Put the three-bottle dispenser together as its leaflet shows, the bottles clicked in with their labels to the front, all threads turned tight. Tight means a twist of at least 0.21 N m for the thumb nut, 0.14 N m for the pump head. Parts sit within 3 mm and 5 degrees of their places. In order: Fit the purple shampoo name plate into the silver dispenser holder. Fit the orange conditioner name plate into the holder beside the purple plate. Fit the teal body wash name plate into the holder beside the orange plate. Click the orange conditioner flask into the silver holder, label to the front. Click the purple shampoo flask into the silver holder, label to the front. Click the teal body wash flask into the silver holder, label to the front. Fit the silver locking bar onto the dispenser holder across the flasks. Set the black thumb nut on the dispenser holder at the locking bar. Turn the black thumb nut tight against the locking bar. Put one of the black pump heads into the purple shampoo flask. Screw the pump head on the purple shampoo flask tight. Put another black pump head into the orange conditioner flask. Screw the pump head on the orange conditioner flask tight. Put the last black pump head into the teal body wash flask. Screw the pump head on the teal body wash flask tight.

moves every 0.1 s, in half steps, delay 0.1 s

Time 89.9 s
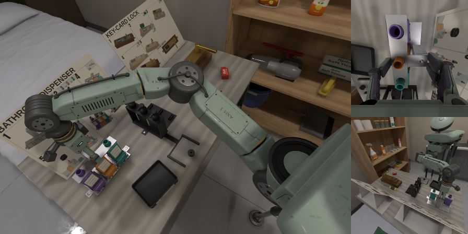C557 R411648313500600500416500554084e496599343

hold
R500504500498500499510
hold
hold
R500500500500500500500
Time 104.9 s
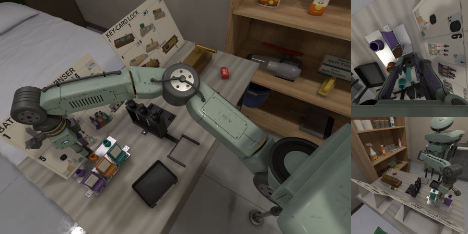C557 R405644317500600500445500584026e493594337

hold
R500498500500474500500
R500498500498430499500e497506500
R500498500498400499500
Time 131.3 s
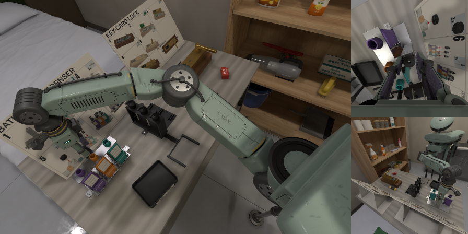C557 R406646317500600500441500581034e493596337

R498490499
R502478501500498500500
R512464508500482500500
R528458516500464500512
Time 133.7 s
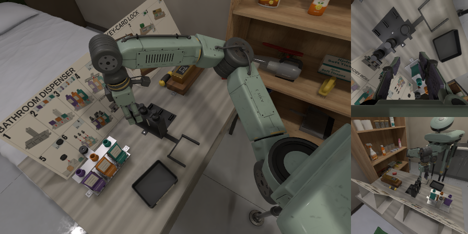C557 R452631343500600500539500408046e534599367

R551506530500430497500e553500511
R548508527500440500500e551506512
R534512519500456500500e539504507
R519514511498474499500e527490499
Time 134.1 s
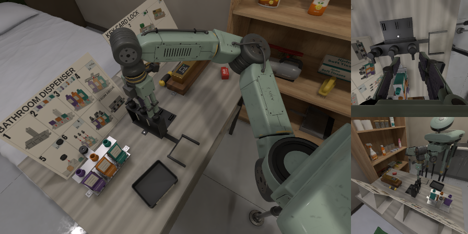C557 R463632350500600500581500441046e546600370

R506510505498488499500e514488496
R502502501
hold
R500500500
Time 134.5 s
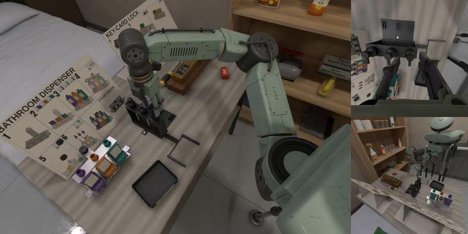C557 R466634351500600499588500452046e550599369

hold
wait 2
R501506498500506500500
R503516497500512500497
R503534497500510500500
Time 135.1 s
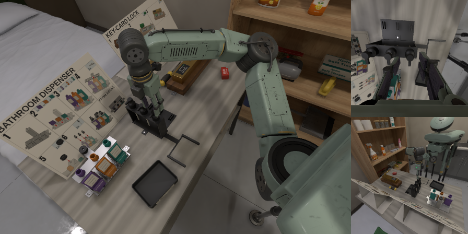C557 R466635351500600499586500450046e550599369

R501546498
R500546500
R500538500e503512505
R500528500
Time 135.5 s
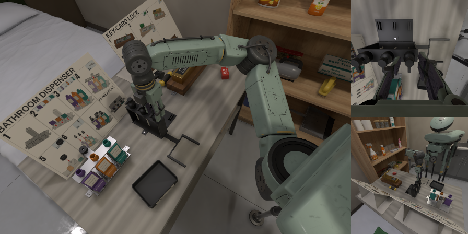C557 R466643351500600500584500446043e551603371

R498520499
R500512500
hold
hold
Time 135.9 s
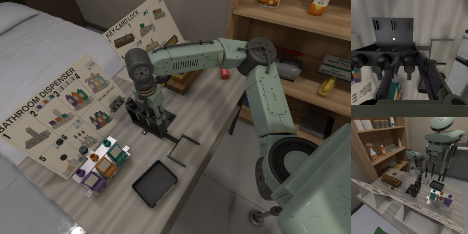C557 R466648351500600499584500446043e552605372

R500498500500500500482
hold
hold
hold
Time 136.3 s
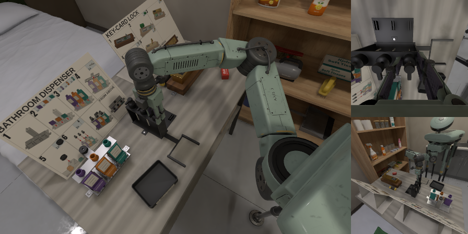C557 R466648351500600500584500446033e552605372

hold
hold
R500500500500500500494
hold
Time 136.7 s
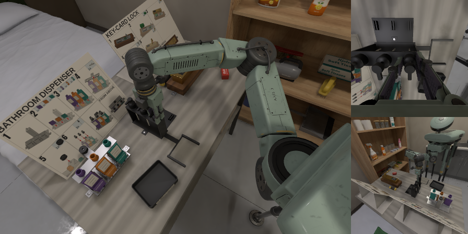C557 R466648351500600500584500446029e552605372

hold
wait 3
R500490500
R500478500
R500458500
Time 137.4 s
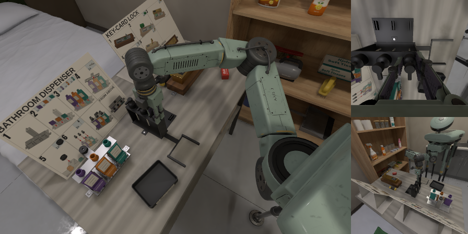C557 R466647351500600499584500446029e552605372

R500438500e495468488
R498426499e493458484
R498418499
R500418500
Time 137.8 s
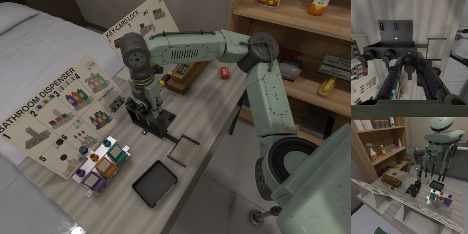C557 R466635351500600499584500446029e551598369

R495422496501498498500
R471436473501484498500e457466476
R445454448500466500500e431472473
R428470433502452501500e416486473
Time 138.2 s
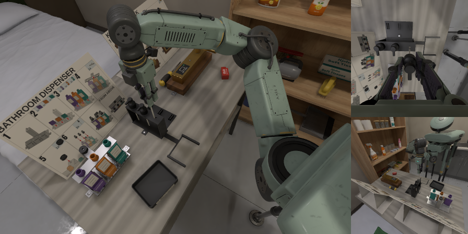C557 R463618348501600499587499450029e545591365

R424480429502444501500e407496470
R420486427500434500500e402500464
R420490427499430502500e409504459
R420490427499428502500e408506450
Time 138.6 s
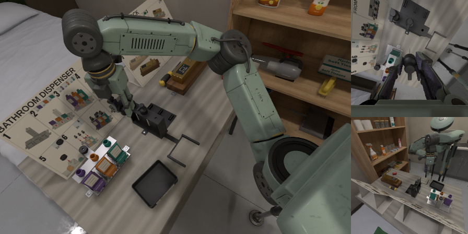C557 R447612333501600500600499491029e524589358

R420492427500426503500e409506443
R420494427500428503500e417504437
R419494426500428503500e420498427
R420496427502434501500e427496419
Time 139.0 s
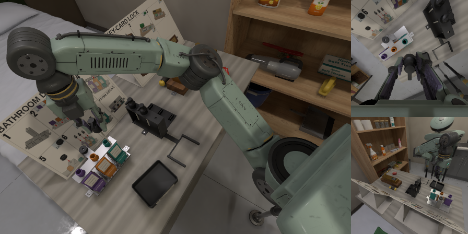C557 R429610317501600500589499545029e504590345

R424500429500442503500e430498416
R433506440500456503500e446502425
R448510453500470503500e458502438
R463514469499480502500
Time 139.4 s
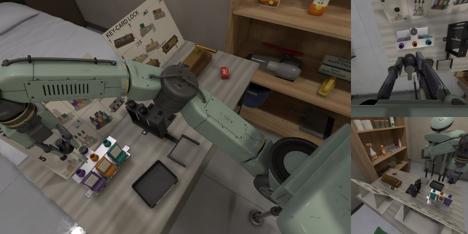C557 R413610302501600500562499578029e489590327

R479514485499490502500
R491510495500496500500
hold
hold
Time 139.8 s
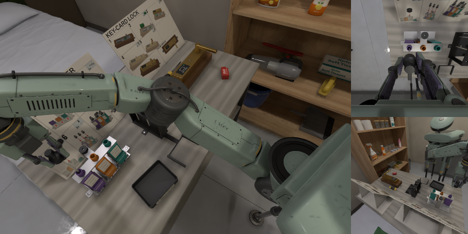C557 R408613297501600500554500584029e485591321

hold
hold
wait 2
R500510500500504500500
R500522500500508500500
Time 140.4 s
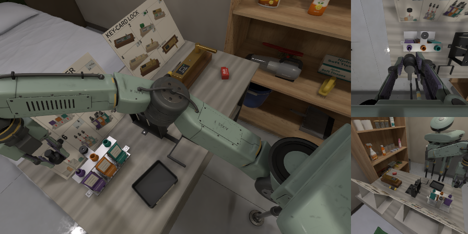C557 R408613297501600500554500584029e485591321

R500542500
R500562500
R500576500e507534541
R502580501e507532538
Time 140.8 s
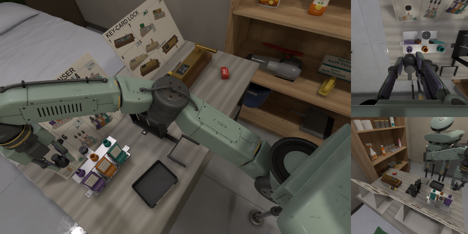C557 R408622297501600500557499582029e485596326

R502568501
R500552500
R500538500
R500532500
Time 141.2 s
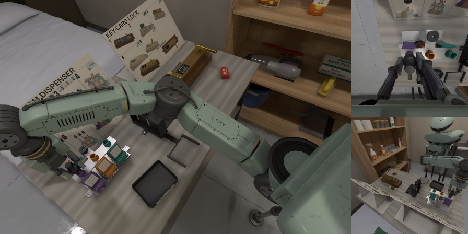C557 R408637297501600500557499582029e486602332

R500524500
R500518500
R500508500
hold
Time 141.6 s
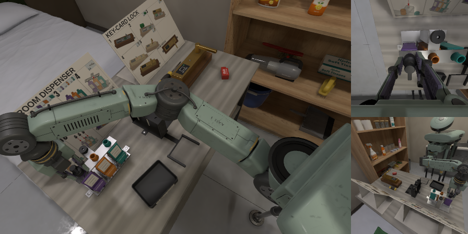C557 R408642297501600500557500582029e486606334

R500502500500500500500
hold
R500502503500508500500
R500502503500546500500e506492502
R500502503500586500500
